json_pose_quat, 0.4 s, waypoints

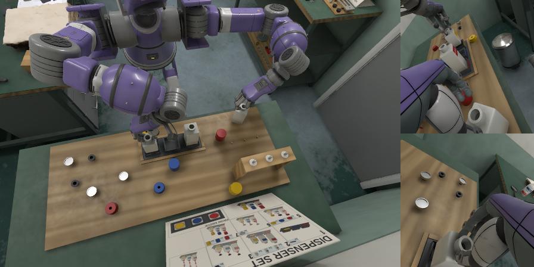R 469 -81 135, -1 1 -100, -25 -97 0, 19, tips 15 28 124, 24 62 125, 5 61 125, -10 42 56. L 413 316 144, 0 0 -100, -17 98 0, 52, tips 15 -13 124, 24 -80 126, 6 -80 126, -10 -41 66. Base. Camera 771 -14 766, -39 17 -90, 26 96 7
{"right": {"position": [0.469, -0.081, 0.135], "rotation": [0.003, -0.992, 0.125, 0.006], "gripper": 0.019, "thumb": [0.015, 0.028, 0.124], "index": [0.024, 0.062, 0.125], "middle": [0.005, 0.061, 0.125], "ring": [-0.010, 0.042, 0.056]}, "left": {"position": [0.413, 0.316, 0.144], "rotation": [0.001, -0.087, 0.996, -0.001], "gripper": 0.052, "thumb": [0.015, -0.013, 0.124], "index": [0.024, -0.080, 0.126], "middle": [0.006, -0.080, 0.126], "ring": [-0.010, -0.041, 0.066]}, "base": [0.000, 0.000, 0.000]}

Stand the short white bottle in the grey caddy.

{"right": {"position": [0.469, -0.082, 0.122], "rotation": [0.008, -0.991, 0.135, 0.011], "gripper": 0.004, "thumb": [0.017, 0.048, 0.118], "index": [0.022, 0.052, 0.122], "middle": [0.006, 0.052, 0.122]}, "left": {"ring": [-0.010, -0.041, 0.065]}}
